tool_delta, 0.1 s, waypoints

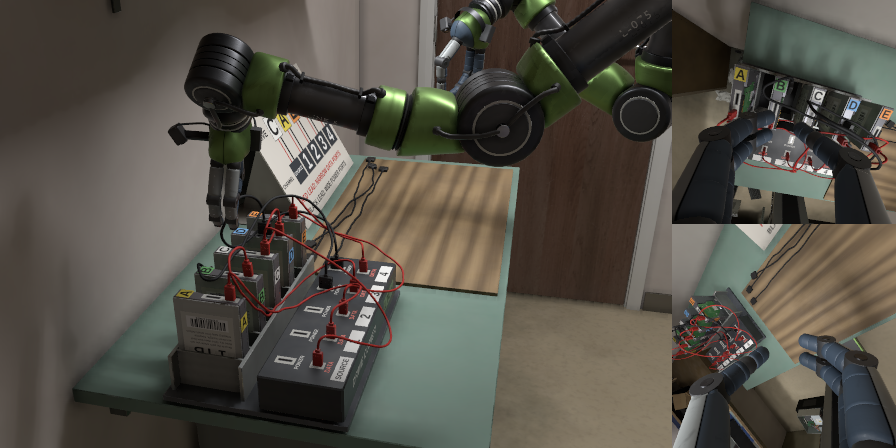R 214 368 1379, -33 92 -19, 70 38 60, 32, tips 0 -25 145, 12 24 146, -12 24 147. L -162 435 972, -10 99 3, 10 -2 100, 20, tips 0 19 145, 12 -18 147, -12 -18 147. Base. Camera 690, -1 43 90, 100 2 0

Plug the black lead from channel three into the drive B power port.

R500500500499500500499t500500500i500499500m500501500 L501505502508496461499t500500500i500500500m500501500 B500500500
